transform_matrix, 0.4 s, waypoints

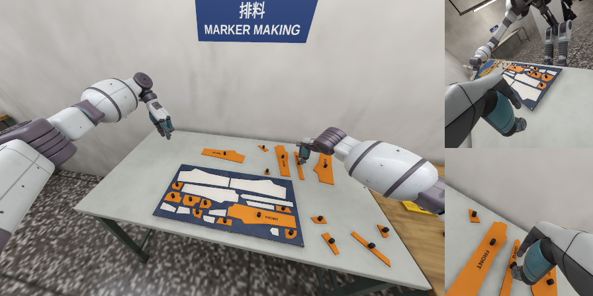R 887 -277 50, 8 -1 -100, 99 -8 8, 13, tips 21 34 153, 23 81 155, 9 55 92. L 785 424 174, -4 -6 -100, 43 90 -7, 13, tips 21 -35 154, 23 -81 155, 9 -54 92. Base. Camera 220 17 604, 76 15 -63, 20 -98 0
right matrix: 0.081 0.994 0.077 0.887 0.997 -0.081 -0.007 -0.277 -0.001 0.078 -0.997 0.050; gripper: 0.013; thumb: 0.021 0.034 0.153; index: 0.023 0.081 0.155; middle: 0.009 0.055 0.092
left matrix: -0.904 0.427 -0.037 0.785 0.428 0.901 -0.065 0.424 0.006 -0.074 -0.997 0.174; gripper: 0.013; thumb: 0.021 -0.035 0.154; index: 0.023 -0.081 0.155; middle: 0.009 -0.054 0.092
base: 0.000 0.000 0.000

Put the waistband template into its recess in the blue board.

right matrix: 0.081 0.994 0.077 0.887 0.997 -0.080 -0.007 -0.277 -0.001 0.078 -0.997 0.030; gripper: 0.002; thumb: 0.021 0.042 0.153; index: 0.024 0.071 0.155
left middle: 0.008 -0.054 0.092
